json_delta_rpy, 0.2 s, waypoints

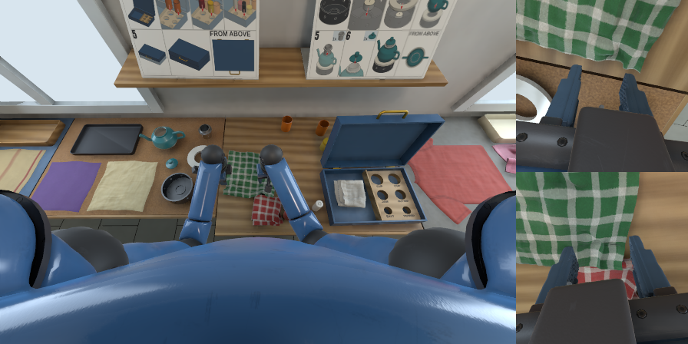R 442 -43 92, 7 0 -100, 11 -99 0, 59. L 453 154 87, 10 0 -99, -99 0 -10, 45. Base. Head 0 63. Camera 92 0 847, 45 0 -89, 0 -100 0

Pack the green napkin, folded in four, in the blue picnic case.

{"right": {"position": {"x": 14.2, "y": 3.1, "z": 1.7}, "rotation": {"roll": -0.5, "pitch": 0.5, "yaw": 6.0}, "grip": 0.59}, "left": {"position": {"x": 16.2, "y": -1.9, "z": 2.7}, "rotation": {"roll": 0.0, "pitch": 0.5, "yaw": -0.5}, "grip": 0.44}}
